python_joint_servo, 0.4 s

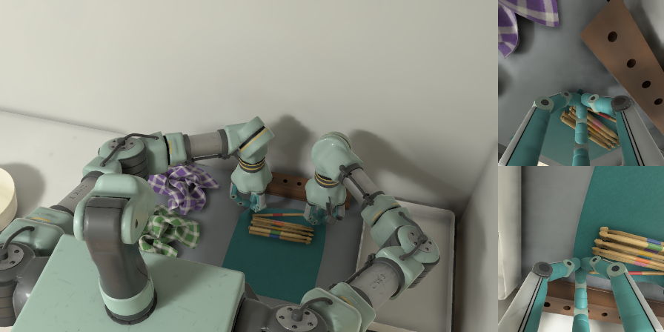R joints 62 32 -66 81 103 -114 6, 555 -215 29, -1 0 -100, 25 97 0, 1, tips 0 -9 145, 7 3 144, -7 4 144. L joints 72 0 -85 60 -140 103 14, 557 -41 30, 0 0 -100, 97 -25 0, 0, tips 0 8 142, 6 -4 142, -7 -3 142. Torso joints 386. Camera -302 -239 1205, 63 15 -76, 24 -97 0
right.servo_j([1.074, 0.559, -1.159, 1.421, 1.799, -1.993, 0.099])
right.gripper.move(0.001)
right.move_thumb(0.000, -0.009, 0.145)
right.move_index(0.007, 0.003, 0.144)
right.move_middle(-0.007, 0.004, 0.144)
left.servo_j([1.264, -0.005, -1.487, 1.043, -2.441, 1.793, 0.236])
left.gripper.move(0.000)
left.move_thumb(0.000, 0.008, 0.142)
left.move_index(0.006, -0.004, 0.142)
left.move_middle(-0.007, -0.003, 0.142)
torso.move(0.386)

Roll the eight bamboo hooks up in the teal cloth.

right.servo_j([1.076, 0.559, -1.160, 1.422, 1.804, -1.996, 0.100])
right.gripper.move(0.000)
right.move_thumb(0.000, -0.005, 0.147)
right.move_index(0.004, 0.002, 0.147)
right.move_middle(-0.004, 0.002, 0.147)
left.servo_j([1.265, -0.002, -1.484, 1.047, -2.439, 1.793, 0.237])
left.gripper.move(0.014)
left.move_thumb(0.000, -0.008, 0.132)
left.move_index(-0.016, 0.009, 0.125)
left.move_middle(0.015, 0.008, 0.124)
